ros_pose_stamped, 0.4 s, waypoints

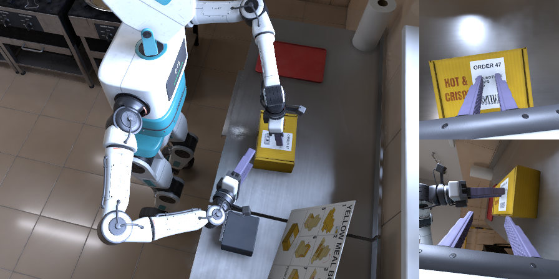R 435 -161 1003, 26 95 -17, 0 -18 -98, 70. L 527 -19 944, 21 -1 -98, 9 -100 3, 27. Base. Camera 474 -759 2185, -14 47 -87, 97 25 -2
right_pose: {position: {x: 0.4355, y: -0.1611, z: 1.0025}, orientation: {x: -0.761, y: 0.085, z: -0.102, w: 0.635}}
right_gripper: {position: 0.0702}
left_pose: {position: {x: 0.5266, y: -0.0194, z: 0.9437}, orientation: {x: 0.993, y: 0.048, z: 0.106, w: 0.010}}
left_gripper: {position: 0.0274}
base: {forward: 0.0000, left: 0.0000, turn_left: 0.000}

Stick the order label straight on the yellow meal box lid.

right_pose: {position: {x: 0.4312, y: -0.1825, z: 1.0121}, orientation: {x: -0.744, y: 0.090, z: -0.098, w: 0.654}}
left_pose: {position: {x: 0.5155, y: -0.0223, z: 0.9533}, orientation: {x: 0.993, y: 0.043, z: 0.103, w: -0.027}}
base: {forward: -0.0001, left: -0.0001, turn_left: 0.000}
